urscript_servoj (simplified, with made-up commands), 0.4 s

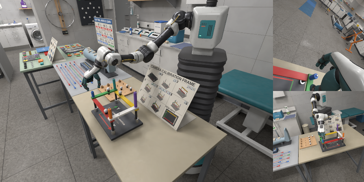R joints 39 34 61 7 -72 32, 555 -586 1015, 0 0 -100, 68 -74 0, 51, tips 15 14 124, 24 80 125, 6 80 125, -10 40 66, -21 40 59. Torso joints 449. Base. Camera 1176 9 1466, -77 -37 -52, -41 91 -4
servoj([0.6890, 0.5856, 1.0580, 0.1184, -1.2576, 0.5585])
rq_move(119)
set_thumb([0.015, 0.014, 0.124])
set_index([0.024, 0.080, 0.125])
set_middle([0.006, 0.080, 0.125])
set_ring([-0.010, 0.040, 0.066])
set_little([-0.021, 0.040, 0.059])
set_torso([0.449])
set_base([0.000, 0.000, 0.0000])

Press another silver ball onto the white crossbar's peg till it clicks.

servoj([0.4026, 0.7805, 1.3133, 0.1998, -1.4040, 0.9442])
rq_move(118)
set_thumb([0.015, 0.013, 0.124])
set_index([0.023, 0.080, 0.125])
set_ring([-0.010, 0.040, 0.065])
set_base([0.000, 0.000, 0.0004])
